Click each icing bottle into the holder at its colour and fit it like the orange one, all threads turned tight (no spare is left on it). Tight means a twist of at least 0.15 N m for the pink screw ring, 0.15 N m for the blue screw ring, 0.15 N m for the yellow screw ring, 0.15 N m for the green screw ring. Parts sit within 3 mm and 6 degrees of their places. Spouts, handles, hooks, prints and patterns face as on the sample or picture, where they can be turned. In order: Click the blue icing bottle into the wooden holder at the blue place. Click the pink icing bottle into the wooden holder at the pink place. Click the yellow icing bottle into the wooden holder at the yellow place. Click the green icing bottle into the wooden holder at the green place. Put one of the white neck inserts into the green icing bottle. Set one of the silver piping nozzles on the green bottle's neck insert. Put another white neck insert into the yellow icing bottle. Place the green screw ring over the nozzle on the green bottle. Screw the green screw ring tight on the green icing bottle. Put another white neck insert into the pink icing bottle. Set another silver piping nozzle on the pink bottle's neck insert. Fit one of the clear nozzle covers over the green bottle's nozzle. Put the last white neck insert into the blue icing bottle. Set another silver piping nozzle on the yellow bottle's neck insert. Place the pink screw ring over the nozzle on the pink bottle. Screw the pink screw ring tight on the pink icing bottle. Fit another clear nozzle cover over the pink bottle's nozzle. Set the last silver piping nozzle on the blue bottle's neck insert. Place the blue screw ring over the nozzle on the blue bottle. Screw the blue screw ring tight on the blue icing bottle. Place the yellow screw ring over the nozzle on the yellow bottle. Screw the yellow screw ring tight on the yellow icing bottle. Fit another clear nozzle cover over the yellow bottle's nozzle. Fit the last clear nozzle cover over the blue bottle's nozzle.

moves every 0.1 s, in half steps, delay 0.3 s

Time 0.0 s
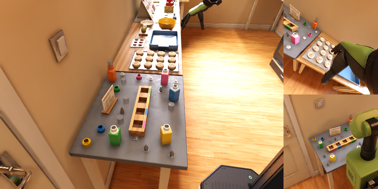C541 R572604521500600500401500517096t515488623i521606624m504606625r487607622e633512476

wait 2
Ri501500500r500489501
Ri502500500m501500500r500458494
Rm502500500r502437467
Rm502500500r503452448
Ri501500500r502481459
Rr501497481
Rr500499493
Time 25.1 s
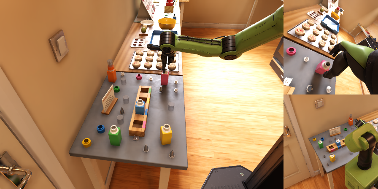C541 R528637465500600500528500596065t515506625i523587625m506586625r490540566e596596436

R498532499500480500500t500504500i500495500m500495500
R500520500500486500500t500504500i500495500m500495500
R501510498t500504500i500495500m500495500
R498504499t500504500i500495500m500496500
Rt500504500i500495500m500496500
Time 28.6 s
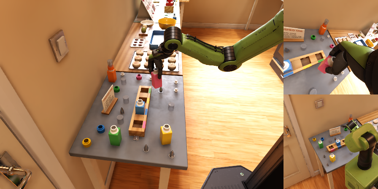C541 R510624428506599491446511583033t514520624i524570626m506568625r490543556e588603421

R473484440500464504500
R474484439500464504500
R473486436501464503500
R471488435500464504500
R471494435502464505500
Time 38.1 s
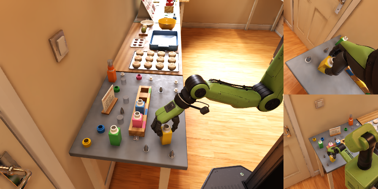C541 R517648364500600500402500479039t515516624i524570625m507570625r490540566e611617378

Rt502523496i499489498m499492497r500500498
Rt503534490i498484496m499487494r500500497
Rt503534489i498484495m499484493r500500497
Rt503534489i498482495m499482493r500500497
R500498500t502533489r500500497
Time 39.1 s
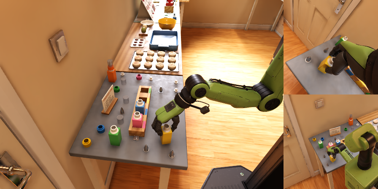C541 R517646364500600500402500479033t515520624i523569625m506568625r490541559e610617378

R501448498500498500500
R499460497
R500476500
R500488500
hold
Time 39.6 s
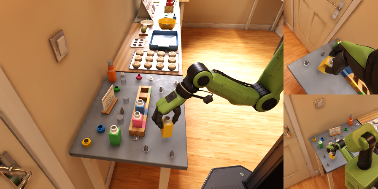C541 R517634364500600500402500478033t515520624i523569625m506568625r490542556e606616377

hold
hold
B500500496
B500500486
B500500470
R501500503 B500500455
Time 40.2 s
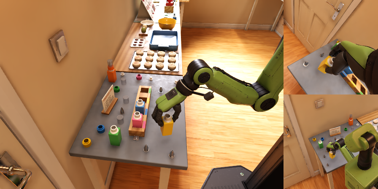C541 R517633364500600500402500478033t515520624i523569625m506568625r490542556e606616377

B500500443
B500500434
R502498501 B500500430
B500500429
B500500431
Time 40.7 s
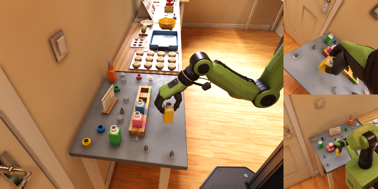C541 R522633386500600500400500495033t515520624i523569625m506568625r490542556e612616384

B500500437
B500500447
B500500460
Rt502534489r500501499 B500500475
R498500499 B500500489
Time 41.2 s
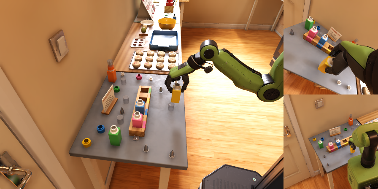C541 R536633415500600500402500520033t515520624i523569625m506568625r490542556e622616391

R496500498
R498498499
hold
hold
hold
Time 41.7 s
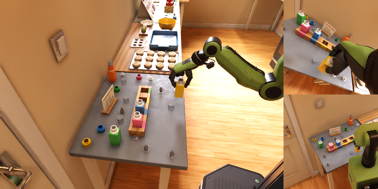C541 R539633420500600500403500524033t514520624i523569625m506568625r490543555e624616392

R491498500
R479498499500498500500
R457496497500496500500
R436496498500494500500
R417494498500492500500
R402494497500490500500
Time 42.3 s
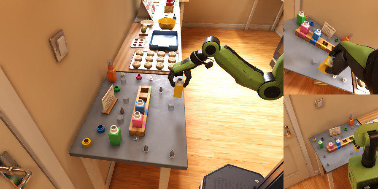C541 R537633420500600500403500524033t514520624i523569625m506568625r490543555e622616392

R395494496500490500500
R395496496500490500500
R402500497502492501500
R411506497502494501500
R437518496501496503500
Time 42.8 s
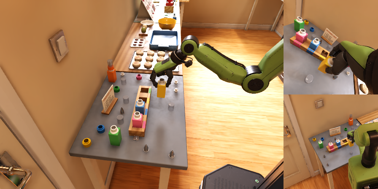C541 R514632419501600499401501516033t514520624i523569625m506568625r490543555e603608395

R466524497501498503500
R487522498
R497510501
R502504501
hold
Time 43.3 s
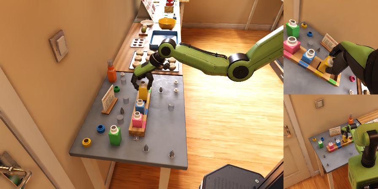C541 R494636419501600500401501510033t514520624i523569625m506568625r490543555e588596399

hold
hold
hold
R501502498
R499506497
R499510497
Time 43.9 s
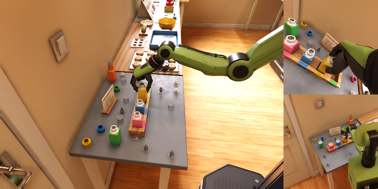C541 R494637419500600500401500510034t514520624i523569625m506568625r490543555e588597399

R499508497
R500508500
R500510500
R500510500
R500510500
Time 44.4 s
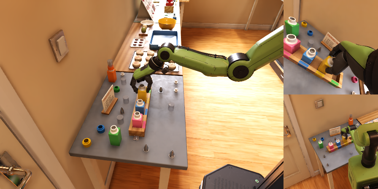C541 R494639418500600500401500510034t514520624i523569625m506568625r490543555e588597399

R500508500
R500508500
R500510500
R502510501
R502510501500500500500
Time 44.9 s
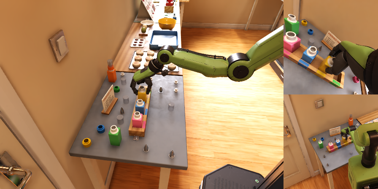C541 R494642418500600500401500510034t514520624i523569625m506568625r490543555e589597399

R500510500
R500508500
R500508500
R500508500
R500498500t504535488i498482494m500483493
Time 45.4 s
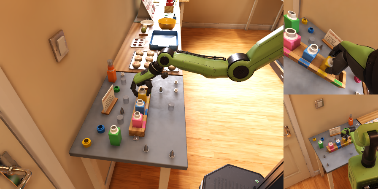C541 R494645418500600500401500511034t514520624i523569625m506568625r490543555e589597399

hold
hold
hold
hold
hold
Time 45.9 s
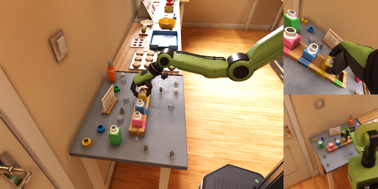C541 R494645418500600500401500511034t514520624i524569625m507568625r490543555e589597399

hold
R500502500500502500500
R500506500
R502510501
R502514501t505535489
R500518500
R503522499
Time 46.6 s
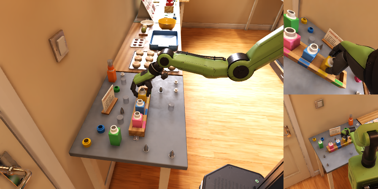C541 R494646418500600500401500511034t514519624i524568625m507568625r490543555e589597399

R503526499498502499500
R503530499
R503534499t504536488i498484495
R503538499
R503540499
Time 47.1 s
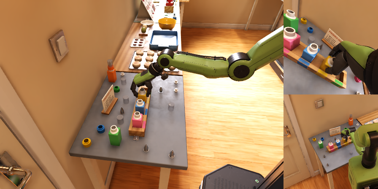C541 R494646418499600500401499512034t514519624i524568625m507568625r490543555e589597400

R495504502500500500500
hold
R493506501500500500500
Ri498486496m499486494
hold
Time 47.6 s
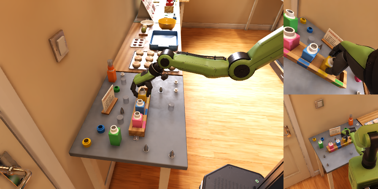C541 R494646419499600500401499512034t514518624i523567624m507567625r490543555e588597400

hold
R495504502t503529493i499489497m499489496
Rt501510499i500496499m500496499
R496502503t500499500i500501500m500501500
Rt500499500i500503500m500502500
Rt500498500i500504500m500504500
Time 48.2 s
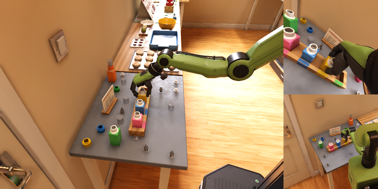C541 R493646419500600500401500512034t514517624i523567625m506566625r490543555e588597400

R498500499t500498499i500505500m500505500
R500494500500498500500t500493499i500512500m500514500r500498504
R500482500t501487500i500517501m500519501r500499505
R500464500t501492501i500514501r500500506
R501446498500498500500t501498500i500508500r500499506
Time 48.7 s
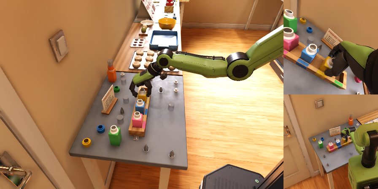C541 R493645419499600500401499512049t514511624i524575625m506574625r490542556e588597400

R501428498t500502500
R500418500500498500500r500499503
R500422500500498500500
R500436500
R500458500501498498500r500500501
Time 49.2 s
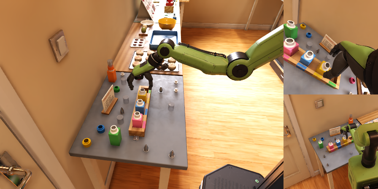C541 R493630419499600500401499510070t515504624i524589625m506589626r490541565e587595399

R500474500
R500488500
R500496500500500500500
hold
hold
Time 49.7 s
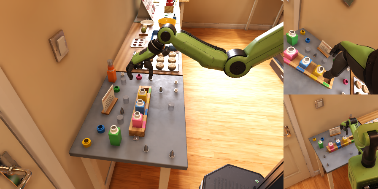C541 R493619419500600500400500509070t515504624i524589625m506589626r490541566e584593400

hold
B500500495
B500500486
B500500476
B500500467
R502500501 B500500457
R502500501 B500500449
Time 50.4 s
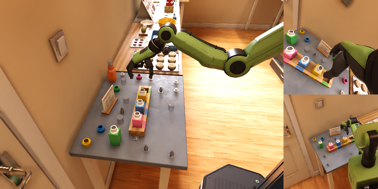C541 R495619423500600500401500511070t515504624i524589625m506589626r490541566e586593402

R502500501 B500500442
B500500435
R502500501 B500500430
B500500425
B500500422
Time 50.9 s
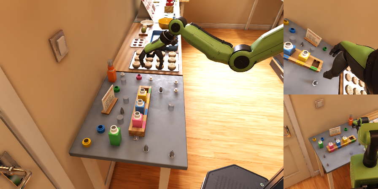C541 R512619449500600500404500529070t515504624i524589625m506589626r490541566e599593413

B500500420
B500500419
B500500419
B500500421
B500500423
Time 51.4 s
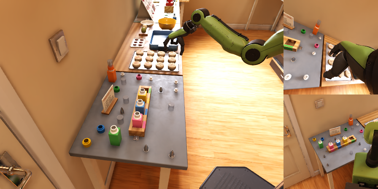C541 R547619483500600500417500555070t515504624i524589625m506589626r490541566e620593423

B500500426
B500500431
B500500437
B500500445
B500500453
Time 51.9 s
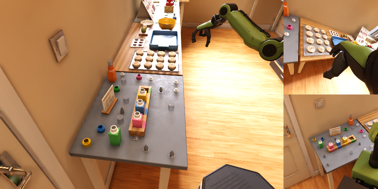C541 R586619504500600500434499575070t515504624i524589625m506589626r490541566e639593427

B500500461
R499500502 B500500470
R497500501 B500500479
B500500489
B503500497
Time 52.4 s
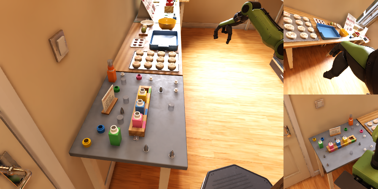C541 R621619513500600501451499587070t515504624i524589625m506589626r490541566e657593427

B512500500
B525500500
R499504506 B538500500
B548500500
B556500500
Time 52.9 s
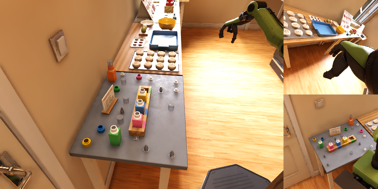C541 R625618516500600501454499589070t515504624i524589625m506589626r490541566e657593431

B562500500
B564500500
B562500500
B559500500
B552500500
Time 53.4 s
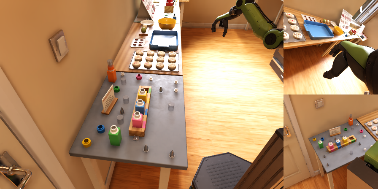C541 R619619545500600501454499589070t515504624i524589625m506589626r490541566e651593461

B542500500
B530500500
B518500500
hold
B500500503
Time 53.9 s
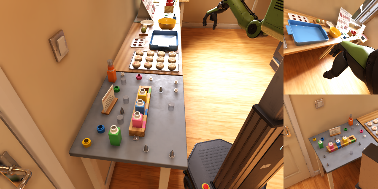C541 R614620571500600500454500589070t515504624i524589625m506589626r490541566e647593484

B498500508
B499500514
B500500518
B501500523
R497500501 B501500527
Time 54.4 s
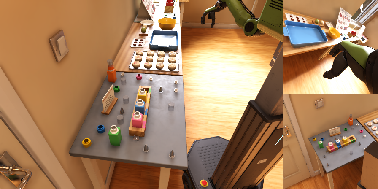C541 R611619574500600501452499588070t515504624i524589625m506589626r490541566e645593488

B500500531
B500500535
B500500540
B500500545
R498502499 B500500548
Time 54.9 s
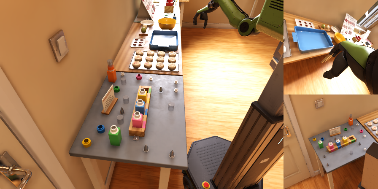C541 R597619572500600500445499584070t515504624i524589625m506589626r490541566e638593489

B500500552
B500500556
B500500559
B500500563
R498500499 B500500566
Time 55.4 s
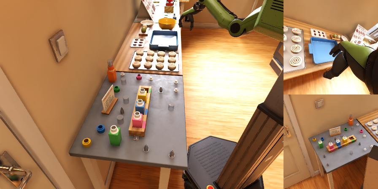C541 R569619563500600500432499573070t515504624i524589625m506589626r490541566e624593488

B500500569
B500500571
B500500575
B500500577
B500500579
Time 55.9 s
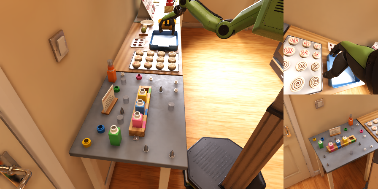C541 R530619541499600500415499552070t515504624i524589625m506589626r490541566e601593482

B500500580
B500500583
B500500585
B500500585
B500500586
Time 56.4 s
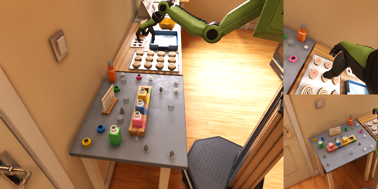C541 R495619505499600500403499525070t515504624i524589625m506589626r490541566e580593469

B500500588
B500500589
R499498497 B500500588
B500500588
R501500498 B500500587
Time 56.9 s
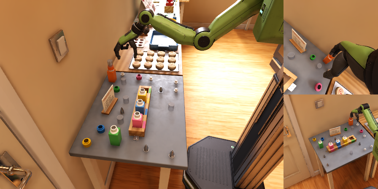C541 R472619455499600500400499493070t515504624i524589625m506589626r490541566e563593448

R501500498500500500500 B500500587
B500500587
R500500500 B500500585
B500500584
B500500583
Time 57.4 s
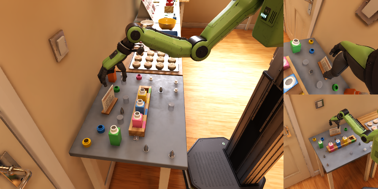C541 R465619400500600500408500461070t515504624i524589625m506589626r490541566e553593423

B500500580
B500500578
B500500576
B500500574
B500500571
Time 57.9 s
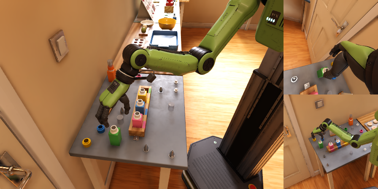C541 R473619353500600500422500437070t515504624i524589625m506589626r490541566e552593403

B500500568
B500500564
B500500561
B500500557
R501498503 B500500554
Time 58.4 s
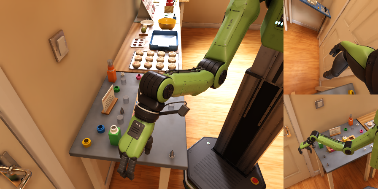C541 R496619308500600500444500417070t515504624i524589625m506589626r490541566e557593377

B500500550
R500500500 B500500547
B500500542
R500500500 B500500538
B500500534
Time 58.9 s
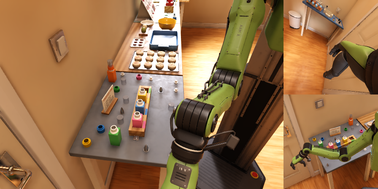C541 R519619283500600500463500407070t515504624i524589625m506589626r490541566e565593363

R499500502 B500500530
B500500525
B500500520
B500500515
R499500502 B500500511
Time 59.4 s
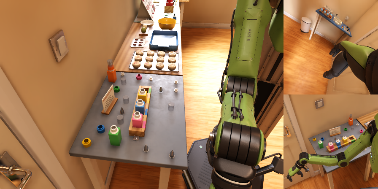C541 R536619269500600500475500403070t515504624i524589625m506589626r490541566e571593355

B500500506
hold
hold
R494500508501504498500
R485502517501508498500
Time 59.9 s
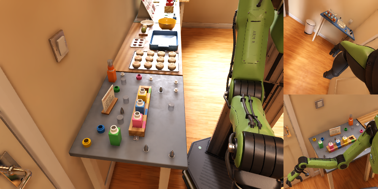C541 R543619265500600500479500402070t515504624i524589625m506589626r490541566e573593353

R472504535504514497500
R460506552504522495500
R446506565503530493500
R442508574505534494500
R438508577504536495500
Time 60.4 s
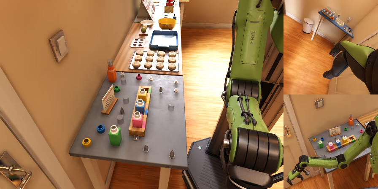C541 R539620269501600501474501404070t515504624i524589625m506589626r490541566e571595355

R438508577504536495500
R439508575504536497500
R441508576504536497500
R442508574504536497500
R443508572504538497500
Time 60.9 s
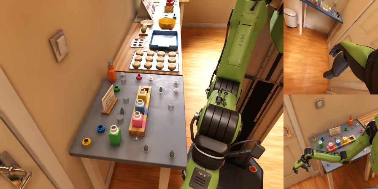C541 R523622290508600503443507418070t515504624i524589625m506589626r490541566e561603370

R444508571503538499500
R444508571503536499500
R446506570504536502500
R447506568504536500500
R448506566504536502500
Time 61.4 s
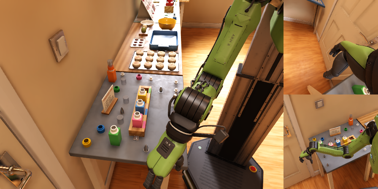C541 R509624308510599502420510441070t515504624i524589625m506589626r490541566e553605381

R450508567504538502500
R450508567504538502500
R451506565504538502500
R452506563503536504500
R453506562503536504500
